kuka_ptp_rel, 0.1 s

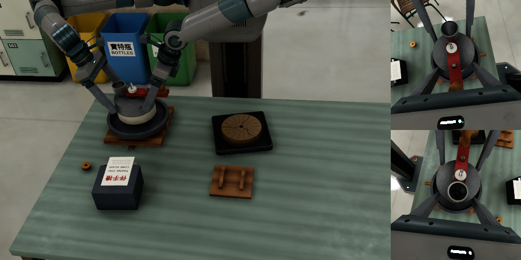R joints 92 71 -86 113 -67 77 -51, 514 -321 117, -1 46 -89, 100 1 0, 103. L joints 115 2 -113 100 -65 39 -3, 513 -207 128, 1 -45 -89, -100 -1 0, 103. Torso joints 599. Base. Camera 1606 221 961, -74 -19 -65, -18 98 -9

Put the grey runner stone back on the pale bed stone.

R: PTP_REL {A1 0.43, A2 0.07, A3 0.35, A4 -0.21, A5 0.42, A6 0.70, A7 0.02}
R: GRIP(100.5)
L: PTP_REL {A1 0.84, A2 0.37, A3 1.41, A4 -0.62, A5 1.51, A6 2.01, A7 -0.70}
